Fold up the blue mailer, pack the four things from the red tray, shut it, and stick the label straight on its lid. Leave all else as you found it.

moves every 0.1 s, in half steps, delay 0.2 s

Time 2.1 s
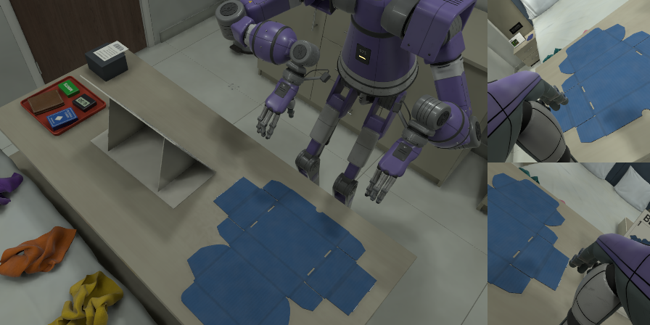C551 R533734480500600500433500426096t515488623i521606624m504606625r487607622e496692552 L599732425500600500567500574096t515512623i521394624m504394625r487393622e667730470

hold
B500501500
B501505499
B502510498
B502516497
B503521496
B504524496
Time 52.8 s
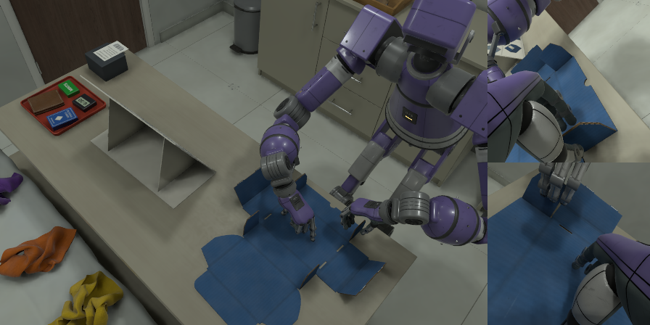C551 R548779418500600499566499425073t515486622i516605624m506544575r490540566e546747504 L589768411490599490571500430026t515474624i521433625m504432626r487432622e677744396

hold
L498500496
Rt500504501
hold
hold
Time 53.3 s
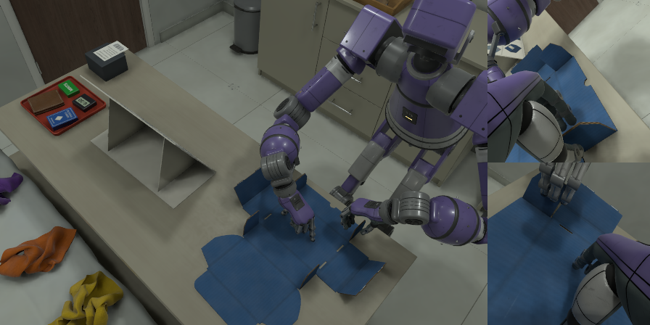C551 R548779418500600499567500425073t515486623i515605624m506544575r490540566e546747504 L589767411490599490571500430026t515474624i521433625m504432626r487432622e677744396

Lt500495500i500504500m500506500r500505500
Rt500505502i499501499
Lt500495500i500505500m500506499r500506500
Ri500501499 Lt500496500i500505500m500506499r500506500
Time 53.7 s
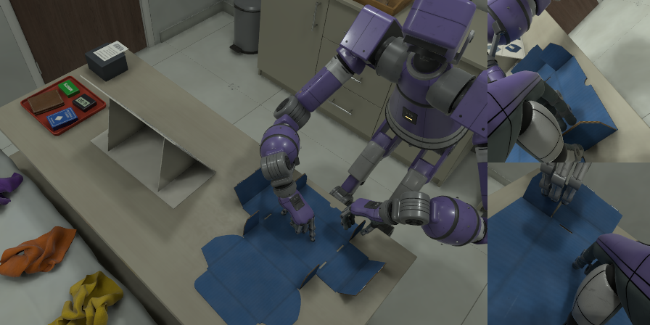C551 R548779418500600499567500425073t515486622i515605624m506544575r490540566e546747504 L589767411490599490571500430021t515471624i521435625m504435626r487435622e677744396

Rt500506502 Lt500496500i500505500m500505500r500506500
Ri500503499 Lt500496500i500505500m500504500r500506500
Lt500496500i500505500m500505500r500506500
Rt500506502 Lt500496500i500505500m500505500r500506500
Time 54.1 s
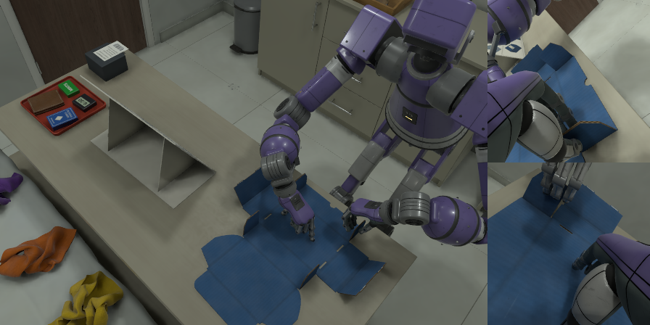C551 R548779418500600499567500425073t515486623i515604624m506544575r490540566e546747504 L589767411490599490571500430009t515466624i521441625m504443625r487442622e677744396

Rt500506502i500502499 Lt500496500i500505500m500505500
Rt500506502 Li500505500
Lt501489496i499505497m500503498r500503500
Rt500507502 Lt503478490i499511494m500505496
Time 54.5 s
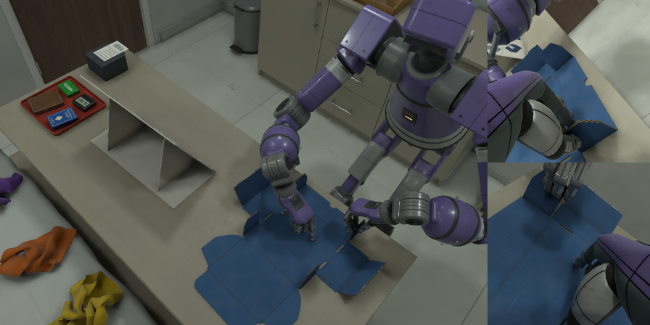C551 R548779418499600499566500425072t515487623i515605624m506544575r490540566e545747504 L589767411490599490571500430001t515463625i521447626m504447626r487449622e677744396

Lt504470485i499515492m501508495
Lt504473487m501509495
Lm501510495
Ri499503498 Lt502473487
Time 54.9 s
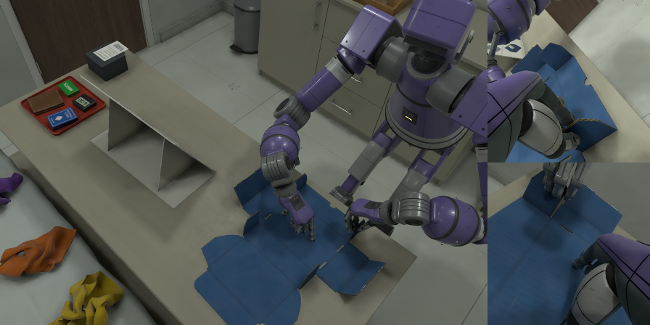C551 R548779418500600499566500425072t515487623i515605624m506544575r490540566e545747504 L589768411490599490571500430000t516460624i528449625m505447625r487451622e677744396

L496500498504500496500i491515493
L491498491511502489500
Rt500508502 L484498484516502484500t503472486i491515492
L476500477520500480500
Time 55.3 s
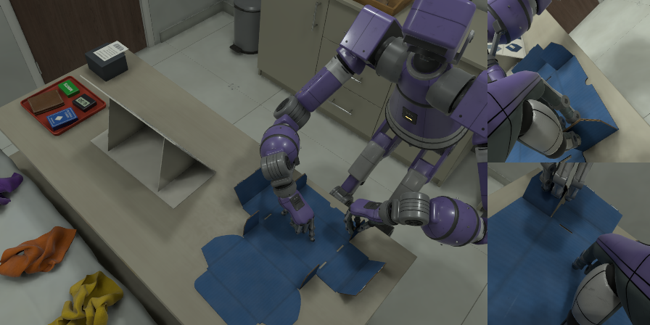C551 R548779418499600499567500425072t515487623i515605624m506544575r490540566e546747504 L588767410493600494571501430000t517461624i528449625m505448625r487451622e675743396

L473502473523500476500i491516491
Ri501503499 L471504473523500474500
L469506470518500480500
Rt501507502 L467510470
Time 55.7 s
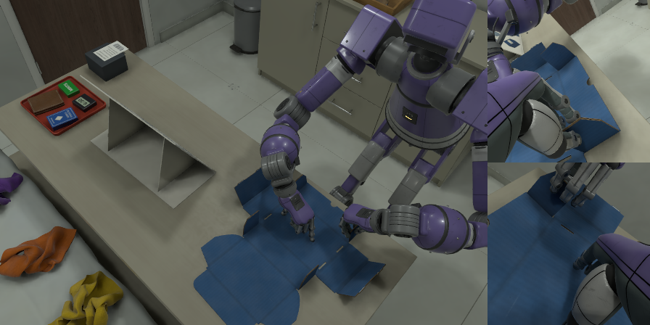C551 R548779418499600500566500425072t515488623i514606623m506544575r490540566e546747503 L585767407507599508571501430000t517460623i525448625m505447625r487451622e663742394

Ri503502500 L469516470t503474487m499511494
L471520471
L473526473t503475488i496517492m500513493r500501499
Ri503500500 L473532475
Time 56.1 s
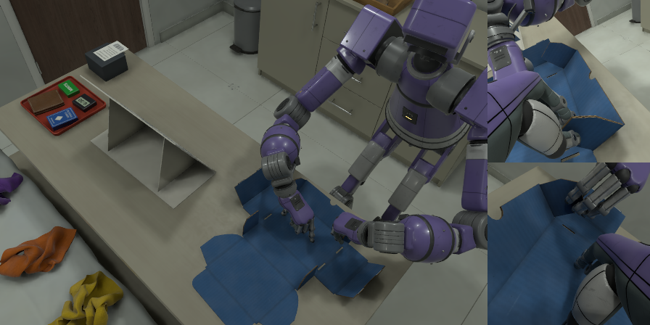C551 R548779418499600500566501425072t515488623i513607623m506544575r490540566e545747503 L579767402514598515571501430000t517459623i523448625m504446626r487451622e655740393

Rt501506501i504500501 L476534477
Rt501505501i504499501 L482534482
Rt501504500 L487530487
Ri504498501 L491526491t502475488i498516493m501514492
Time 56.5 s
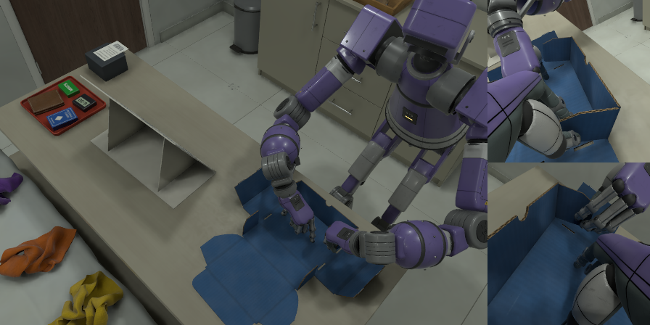C551 R548779418498600500566501425073t515488623i514608623m506544575r490540566e545747503 L575772398514598515571501430000t517459623i521448625m504445626r487452621e650740394

L493520493
Ri503497501
Li492517491
Ri503496502
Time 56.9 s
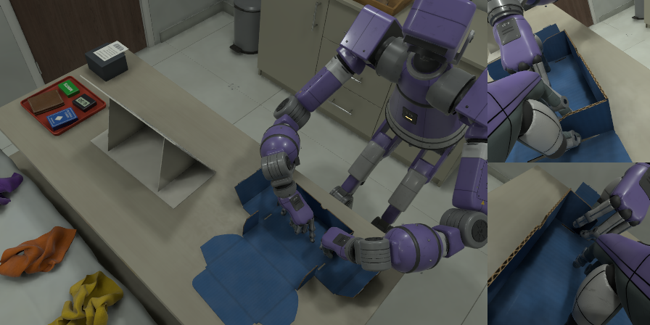C551 R547779418498600500566501425073t516488622i515608623m506544575r490540566e545747503 L573775397513598514571501430000t518460623i528450625m504446626r487452621e649740395

Rt500505502i503495502
Lt501476489i498514493m502512493
Ri503495502 Lt501489496i500506497m501506497
Rt500505501i503494502 Lt501500500i499500500m499500500
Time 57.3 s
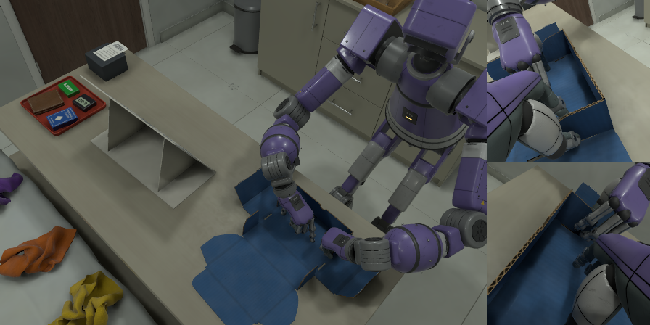C551 R548779418499600500566500425073t515487622i515607623m506544575r490540566e546747503 L574776397513598514571501430000t517460623i521449625m503446626r487452621e649740395

Ri503493503 Lt499501500i498499500m499499500r500499500
Ri503491503 Lt500501500i499498500m499498500r500498500
Ri503490503 Lt500501500i500498500m500498500r500497500
Ri502490503 Lt499504500i500494500m500494500r500492500
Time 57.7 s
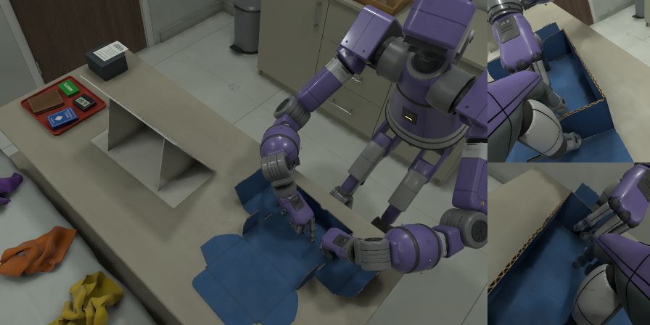C551 R548779418499600500566500425073t515488622i516606623m506544575r490540566e545747503 L573776396513598514571500430001t517462624i523447625m504445626r487451621e649740395

Ri502489503 Lt499511500i500489500m500490499r500487500
Ri502488503 Lt498510500i499488500m500490499
Rt499505501i502487504 Lr500490500
R502520504502500498500i502486504 Lr500493500
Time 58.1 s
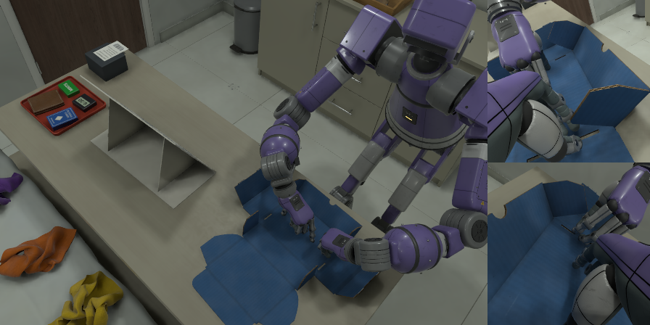C551 R548779418499600499566500425072t516487622i516606623m506544575r490540566e545747503 L573776396513598514571500430016t516469624i522439625m503437625r487441621e649740395

Ri502486504
hold
L498480498
L498452498
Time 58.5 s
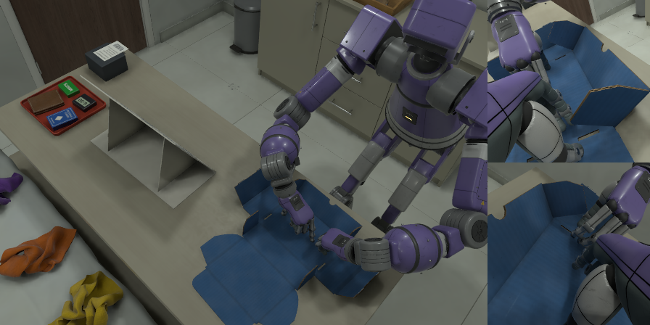C551 R548779418500600499566500424072t515487622i515605624m506544575r490540566e546747504 L573776396513598514571500430025t515473624i521433625m503432625r487433621e650740395

L500432500493500507500
L500428500482500516500
L487434489477500522500
L469440470479500522500
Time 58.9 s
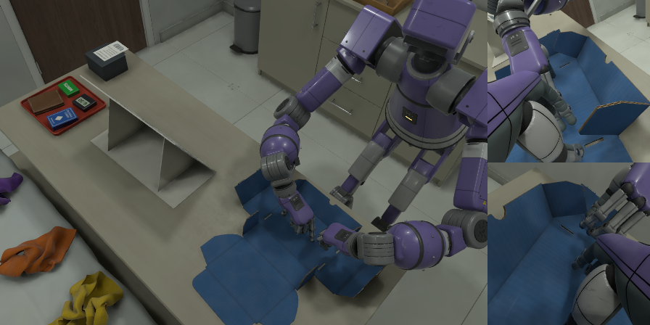C551 R548779418500600499566500424072t515487622i516605624m506544575r490540566e546747504 L573766396509599510571500430026t515473624i521433625m503432625r487432621e651737392

L447460452486500517500
L432484438491500509500
L431506436496500504500
L436520441496500504500
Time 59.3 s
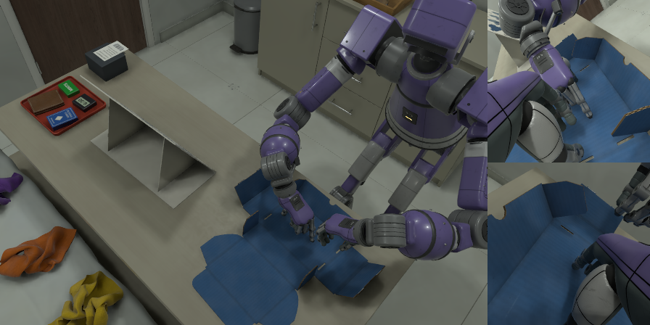C551 R548779418500600499566500424072t515487622i515605624m506544575r490540566e546747504 L563755387495600496571500430026t515473624i521433625m503432625r487432621e645732390

Rt500505501 L456520461
L482512484
hold
hold
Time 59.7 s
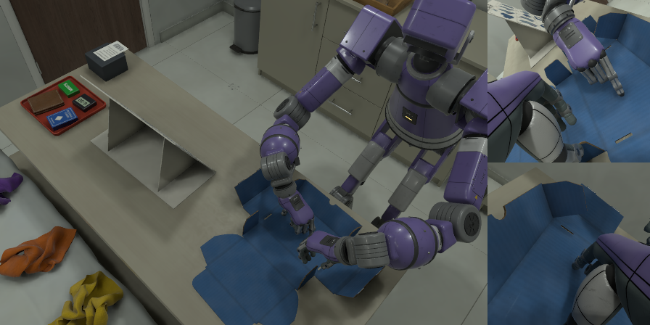C551 R548779418500600499566500424072t515487622i515605624m506544575r490540566e546747504 L554758378494600494571500430026t515473624i521433625m503432625r487432621e635727392

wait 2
L498502498
Ri501487503
L496502500
hold
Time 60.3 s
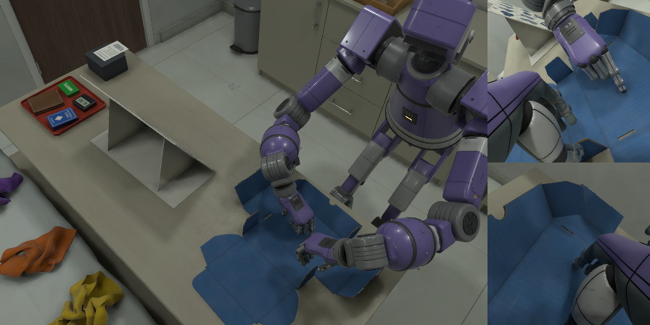C551 R548779418500600499566499425072t515487622i515604624m506544575r490540566e546747504 L554758378494600494571500430026t515473624i521433625m503432625r487432621e635727392

hold
hold
Rt501505501i502487503
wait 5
L494522495500504500500
L491542491500506500500
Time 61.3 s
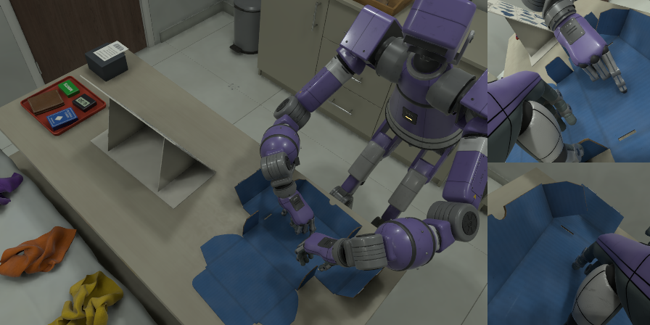C551 R548779418500600499566499425072t515487622i515605624m506544575r490540566e546747504 L554758378494600494571500430026t515473624i521433625m503432625r487432621e635727392

L491546493
L494536497
L498522500
hold
